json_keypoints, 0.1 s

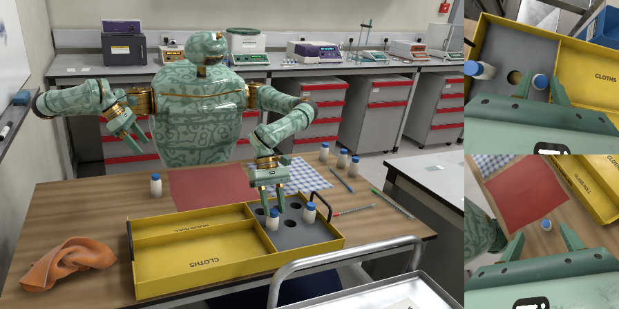R 397 -260 985, 19 54 -82, 94 -35 -1, 71. L 719 71 891, 57 0 -82, 1 -100 1, 37. Base. Camera 1433 -330 1462, -84 31 -44, 32 95 5
{"right": {"points": [373.5, -325.1, 1083.3, 354.0, -244.6, 985.3, 439.4, -276.3, 984.6]}, "left": {"points": [651.2, 71.1, 990.0, 719.5, 42.8, 891.2, 718.8, 99.9, 890.9]}, "base": [0.0, 0.0, 0.000]}

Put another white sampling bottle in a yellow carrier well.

{"right": {"points": [372.9, -325.1, 1083.6, 353.5, -244.5, 985.6, 438.9, -276.2, 985.0]}, "left": {"points": [644.4, 72.2, 1022.3, 712.6, 42.4, 923.5, 711.9, 102.5, 923.1]}}
